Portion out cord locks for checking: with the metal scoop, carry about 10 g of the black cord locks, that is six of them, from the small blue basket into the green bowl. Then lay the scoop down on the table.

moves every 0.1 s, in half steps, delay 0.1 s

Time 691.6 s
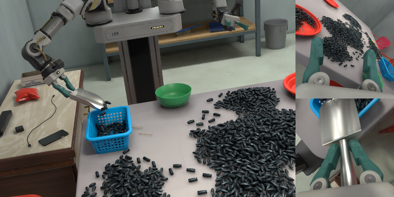C525 R410637577554583486461510409016e420567648 L582620671521508403409465478072e561551765

hold
hold
hold
hold
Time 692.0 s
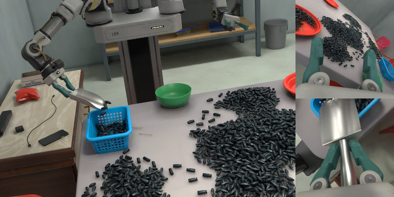C525 R410637577554583486461510409016e420567648 L582620671521508403409465478072e561551765

R503498504500498500500
R505498505500496500500
R511498508500494500500
R518498509500492500500
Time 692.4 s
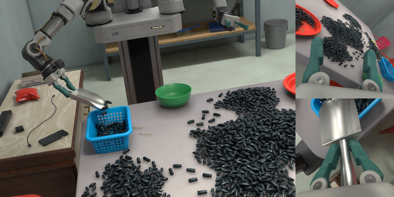C525 R410637578554583487462510408016e420567648 L582620671521508403409465478072e561551765

R526498512500488498500
R532498513500484498500
R539498516500480500500
R545498517500478500500
